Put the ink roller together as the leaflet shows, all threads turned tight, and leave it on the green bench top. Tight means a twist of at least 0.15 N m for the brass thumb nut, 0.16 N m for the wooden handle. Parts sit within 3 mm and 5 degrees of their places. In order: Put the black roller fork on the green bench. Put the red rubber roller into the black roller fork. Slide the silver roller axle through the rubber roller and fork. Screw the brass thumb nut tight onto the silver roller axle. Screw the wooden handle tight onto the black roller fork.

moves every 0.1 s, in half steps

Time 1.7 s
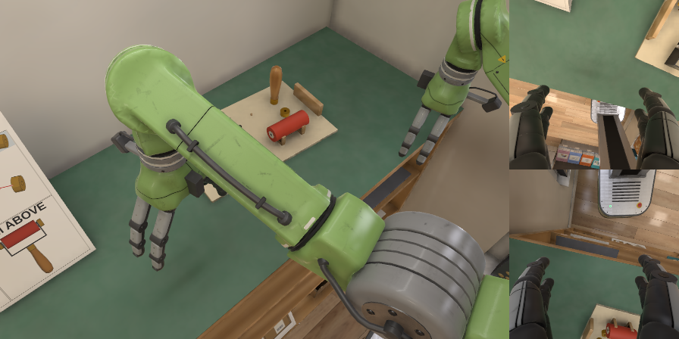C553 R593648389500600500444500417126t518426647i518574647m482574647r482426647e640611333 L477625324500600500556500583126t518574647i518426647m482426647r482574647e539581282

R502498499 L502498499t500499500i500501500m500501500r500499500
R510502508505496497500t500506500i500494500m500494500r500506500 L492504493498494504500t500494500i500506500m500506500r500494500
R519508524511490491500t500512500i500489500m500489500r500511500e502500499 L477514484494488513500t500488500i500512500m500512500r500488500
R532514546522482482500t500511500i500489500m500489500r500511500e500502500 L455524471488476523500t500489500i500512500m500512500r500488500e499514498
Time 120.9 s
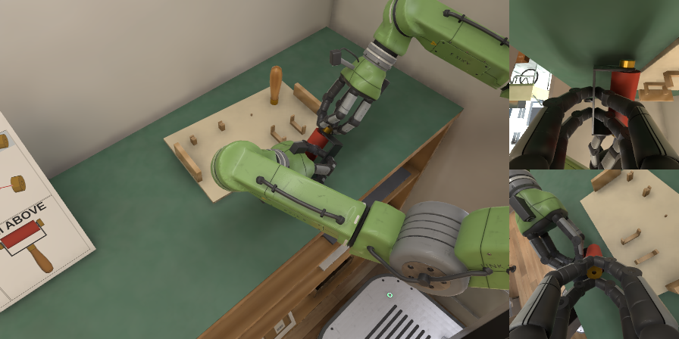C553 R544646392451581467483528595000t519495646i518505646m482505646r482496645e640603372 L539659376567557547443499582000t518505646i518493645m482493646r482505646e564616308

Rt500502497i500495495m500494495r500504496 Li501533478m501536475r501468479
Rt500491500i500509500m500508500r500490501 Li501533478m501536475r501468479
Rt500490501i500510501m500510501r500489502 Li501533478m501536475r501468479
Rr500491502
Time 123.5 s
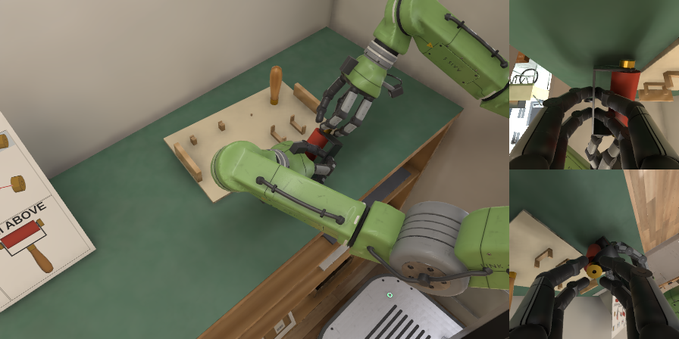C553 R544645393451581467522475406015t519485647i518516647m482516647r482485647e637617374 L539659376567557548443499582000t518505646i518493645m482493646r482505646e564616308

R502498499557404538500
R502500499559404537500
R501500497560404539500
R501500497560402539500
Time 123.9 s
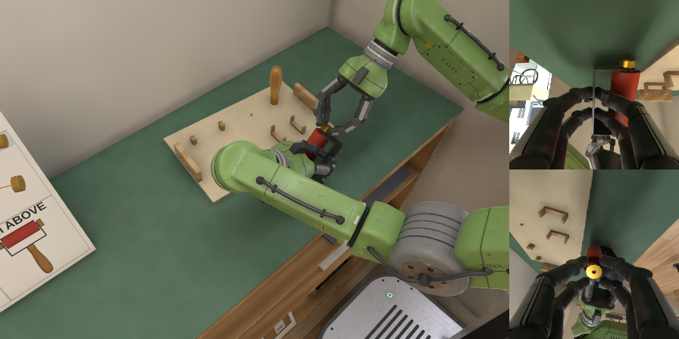C553 R544645392451581467579525444015t519485647i518516647m482516647r482485647e636620374 L539659376567557548443499582000t518505646i518493645m482493646r482505646e564616308

R501502497553410536500t500503500i500497500m500496500r500503500
R500502500534444522500t500506500i500495500m500494500r500505500
R502500499512480509500i500495500r500505500
Rt500506500i500495500m500494500r500505500
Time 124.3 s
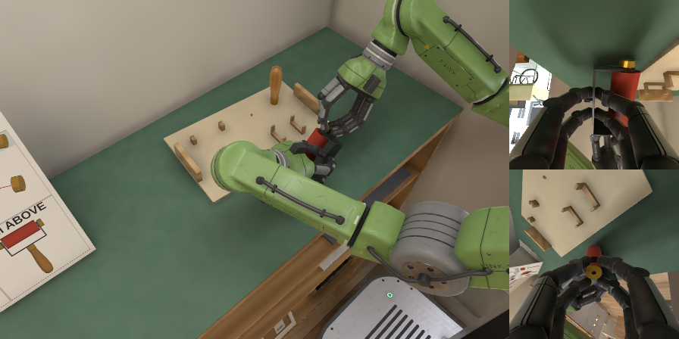C553 R543646392451581467587548490006t519490647i518512647m482511647r482489647e636622375 L539659376567557548443499582000t518505646i518493645m482493646r482505646e564616308

R502498499500500500500t500506500i500495500m500494500r500505500
Ri500495500m500494500r500505500
Rt500501499m500498499r500503499
Rt500510495i500485493m500485492r500515493
Rt500519490i500475486m500474485r500525486
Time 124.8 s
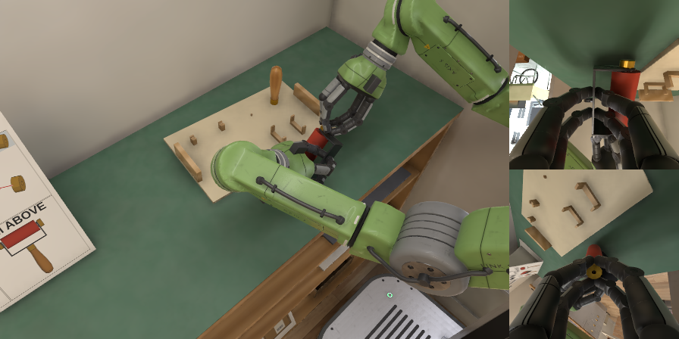C553 R543646392451581467587548490000t519495646i518506647m482506646r482494646e635622375 L539659376567557548443499582000t518505646i518493645m482493646r482505646e564616308

R502500499t500514494i500482491m500481491r500518491
R502500499496506498500t499515493i500479489m500478489r500520489
R502500499478538485500t499517491i500476486m500475486r500524486
R502500499458572471500t499518490i500474485m500474484r500525485
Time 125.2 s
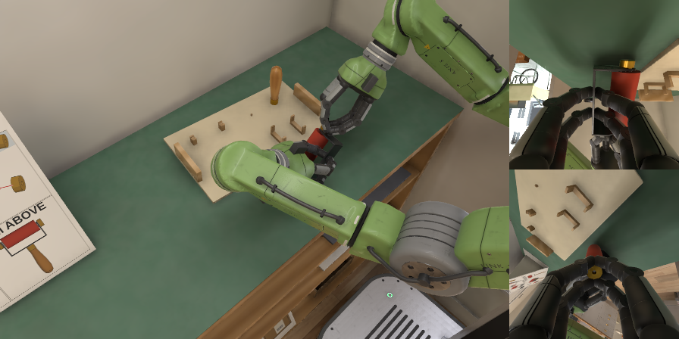C553 R543646392451581467586540469000t519498646i518504645m482505646r482494646e636622375 L539659376567557548443499582000t518505646i518493645m482493646r482505646e564616308

R502500499448588466500t500519489i500473484m500472483r500527484
R502500499445590465500t500520488i500472482m500469480r500530481e503492498
R502500499444592463500t500522486i500469479m500468478r500531479
R502500499446592462500t500524485i500467477m500467476r500532478
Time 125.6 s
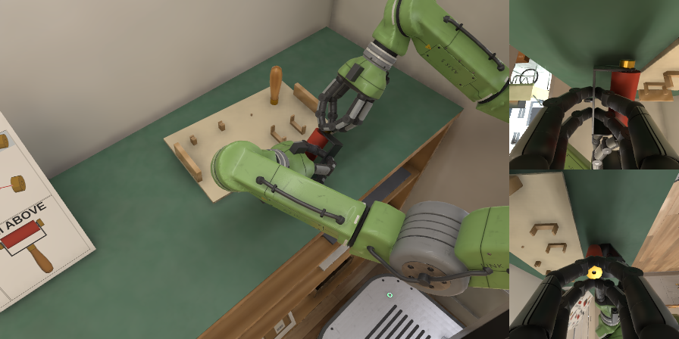C553 R543646392451581467550495413000t519497646i518505646m482504646r482496645e637619374 L539659376567557548443499582000t518505646i518493645m482493646r482505646e564616308

R501500497446590462500
R501500497444590463500m500466476
R502500499444592463500
R502500499444592463500 Lt501477486m500536474
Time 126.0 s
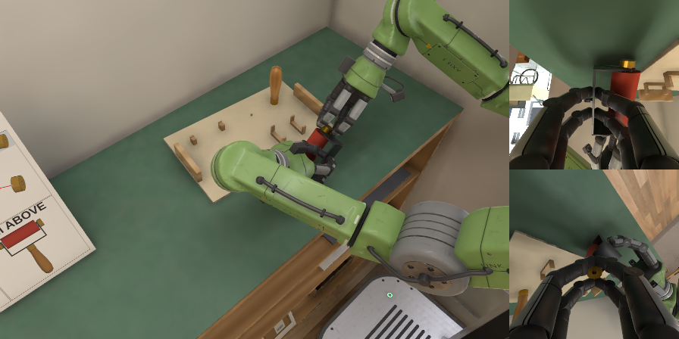C553 R543646392451581467481453414000t519496646i518505646m482505647r482496645e637616374 L539659376567557548443499582000t518505646i518493645m482493646r482505646e564616308

R502500499444592463500m500465475
R502498499447592464500
R502498499447592464500
R501500497444590463500e502490499
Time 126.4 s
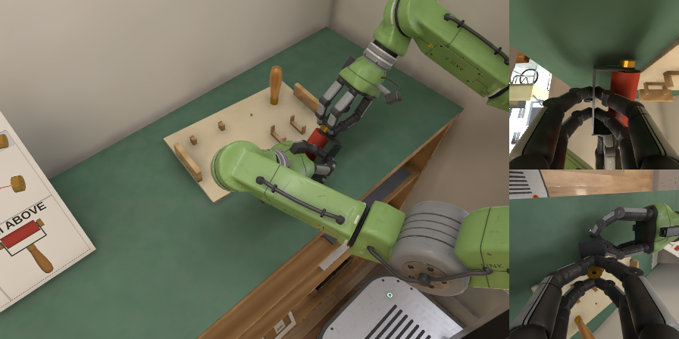C553 R543646392451581468424442470000t519496646i518505646m482505647r482496645e638612373 L539659376567557548443499582000t518505646i518493645m482493646r482505646e564616308

R502500499444590463500
R502500499446592462500
R502500499446592462500
R502500499445592465500
